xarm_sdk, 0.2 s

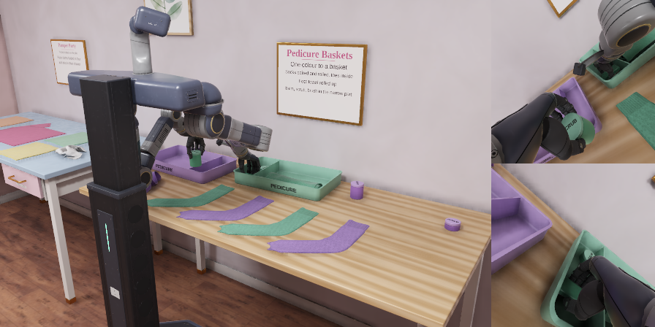R 630 50 29, 0 0 -100, 100 5 0, 27, tips 15 25 124, 21 67 125, 4 68 125, -12 67 122, -29 64 109. L 465 211 147, 0 0 -100, -100 1 0, 47, tips 15 -16 124, 21 -77 125, 4 -79 126, -13 -71 122, -28 -73 109. Base. Camera -915 -1139 751, 75 58 -32, 61 -80 -2
right.set_servo_cartesian([629.9, 50.4, 29.4, 180.0, -0.2, 93.0])
right.set_gripper_position(239)
right.move_thumb(14.9, 25.5, 124.0)
right.move_index(20.7, 67.2, 125.2)
right.move_middle(3.7, 67.7, 125.1)
right.move_ring(-11.8, 67.4, 121.5)
right.move_little(-28.6, 63.7, 109.0)
left.set_servo_cartesian([465.1, 210.7, 147.4, -179.9, -0.2, -90.3])
left.set_gripper_position(413)
left.move_thumb(15.3, -16.3, 124.3)
left.move_index(21.1, -77.0, 125.2)
left.move_middle(4.4, -78.8, 125.6)
left.move_ring(-12.7, -71.4, 121.7)
left.move_little(-28.0, -73.2, 109.1)
base.move(0.0, 0.0, 0.0)

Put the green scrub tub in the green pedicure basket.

right.set_servo_cartesian([628.9, 50.2, 29.5, 180.0, -0.3, 93.0])
right.set_gripper_position(107)
right.move_thumb(14.8, 31.5, 123.0)
right.move_index(20.7, 64.2, 125.3)
right.move_middle(3.7, 66.8, 125.1)
right.move_ring(-12.0, 66.8, 121.9)
right.move_little(-27.6, 63.7, 109.0)
left.set_servo_cartesian([465.0, 210.8, 147.8, -179.9, -0.2, -90.3])
left.set_gripper_position(282)
left.move_thumb(15.7, -36.3, 120.3)
left.move_index(20.2, -65.9, 124.0)
left.move_middle(4.4, -70.9, 124.2)
left.move_ring(-12.4, -69.4, 121.1)
left.move_little(-27.9, -73.1, 109.1)
